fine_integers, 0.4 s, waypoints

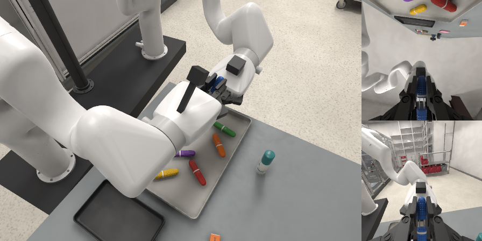R 506 -96 1094, 19 98 -6, 98 -20 -10, 17. L 500 -84 1027, -17 -98 -5, 98 -16 -12, 17. Camera 613 -440 1465, -29 51 -81, 89 45 -3
50585,-9572,109381,-14413,-10692,-12420,1709,50032,-8417,102656,13166,12572,-13963,1706

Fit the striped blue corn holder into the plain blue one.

50564,-9549,109471,-14414,-10692,-12421,26,50439,-7735,103931,13165,12565,-13957,16
